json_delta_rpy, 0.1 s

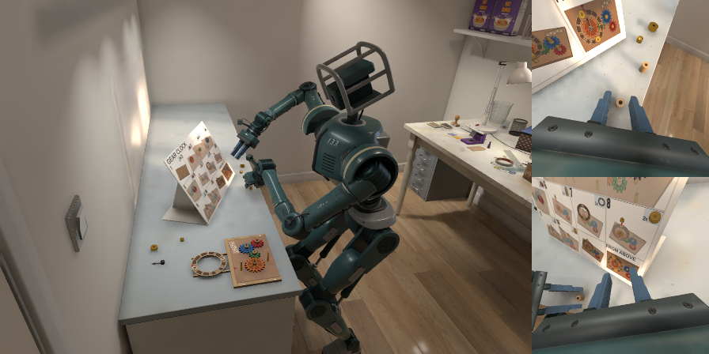R 409 -358 118, 66 24 -71, 34 -94 0, 32. L 360 -231 25, 16 -64 -75, -97 -25 0, 32. Base. Camera 619 1128 836, -20 -85 -49, -97 22 2

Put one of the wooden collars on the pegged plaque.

{"left": {"grip": 0.00}}
